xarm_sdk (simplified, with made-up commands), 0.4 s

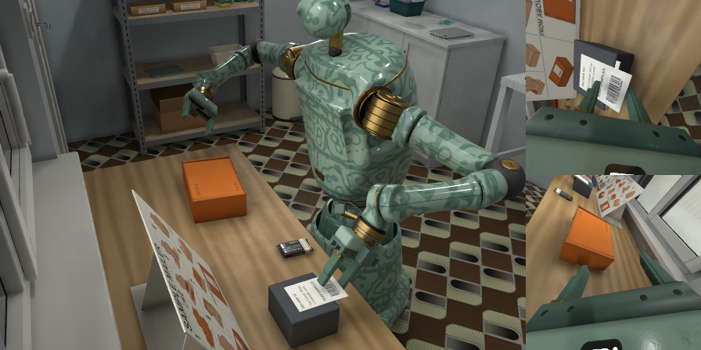R 484 -246 151, 42 86 -28, 69 -10 72, 90. L 413 511 86, 57 1 -82, -82 0 -57, 46. Base. Camera 858 1191 827, -33 -79 -51, -92 39 -1
right.set_servo_cartesian([484.2, -246.5, 150.6, 111.5, -39.5, 140.1])
right.set_gripper_position(694)
left.set_servo_cartesian([413.5, 511.5, 86.0, -145.0, 0.2, -89.7])
left.set_gripper_position(353)
base.move(0.0, 0.0, 0.0)

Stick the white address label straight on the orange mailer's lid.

right.set_servo_cartesian([484.1, -246.4, 150.6, 111.5, -39.5, 140.1])
left.set_servo_cartesian([417.2, 511.9, 100.5, -144.9, 0.2, -89.6])
left.set_gripper_position(193)
base.move(0.0, -0.1, 0.0)
